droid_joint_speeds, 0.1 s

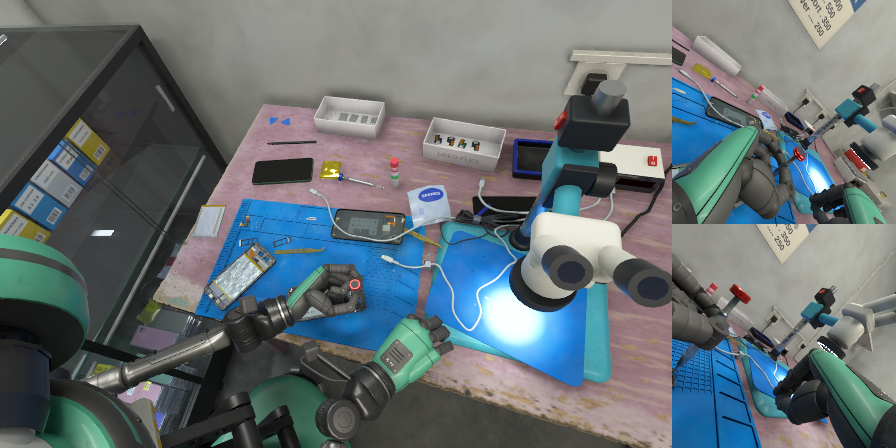R joints 24 21 -61 106 -42 -53 67, 494 46 50, 61 10 -79, 76 24 61, 0, tips 13 40 123, 21 48 125, 4 50 125, -12 51 122, -28 53 109. L joints -31 1 -5 122 122 2 -38, 429 146 82, 75 -65 -13, -65 -76 1, 0, tips 19 -38 106, 19 -54 107, 7 -45 63, -10 -43 56, -22 -41 51. Torso joints 245. Camera 362 -77 694, 13 52 -84, 88 -45 -15

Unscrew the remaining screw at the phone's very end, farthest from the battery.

[0.00, 0.00, 0.00, 0.00, 0.00, 0.00, 0.00, 1.00, 0.000, 0.000, 0.000, 0.000, 0.000, 0.000, 0.000, 0.000, 0.000, 0.000, 0.000, 0.000, 0.000, 0.000, 0.000, -0.02, 0.07, -0.03, 0.06, 0.02, 0.07, 0.02, 1.00, 0.000, 0.000, 0.000, 0.000, 0.000, 0.000, 0.000, 0.000, 0.000, 0.000, 0.000, 0.000, 0.000, 0.000, 0.000, 0.000]
